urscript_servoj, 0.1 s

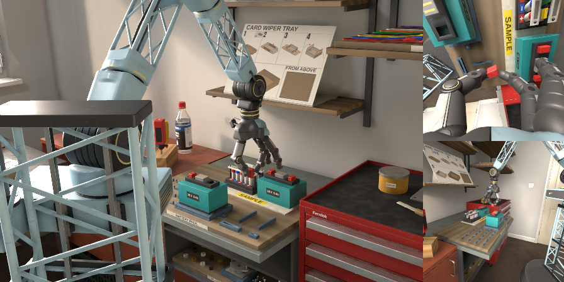R joints 18 37 -11 112 12 31 11, 605 -278 1037, 1 -1 -100, 67 -74 1, 22, tips 0 -25 175, 30 95 176, 0 21 178, -30 94 177. Torso joints 668. Base. Camera -934 -416 1633, 94 16 -31, 16 -99 -4
servoj([0.3220, 0.6437, -0.1860, 1.9553, 0.2084, 0.5496, 0.1908])
rq_move(218)
set_thumb([0.000, -0.025, 0.175])
set_index([0.030, 0.095, 0.176])
set_middle([0.000, 0.021, 0.178])
set_ring([-0.030, 0.094, 0.177])
set_torso([0.668])
set_base([0.000, 0.000, 0.0000])

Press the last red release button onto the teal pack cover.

servoj([0.1923, 0.6118, -0.2273, 2.0303, 0.2480, 0.5272, 0.3751])
rq_move(242)
set_thumb([0.000, -0.013, 0.171])
set_middle([0.000, 0.002, 0.170])
set_base([0.000, 0.000, 0.0002])
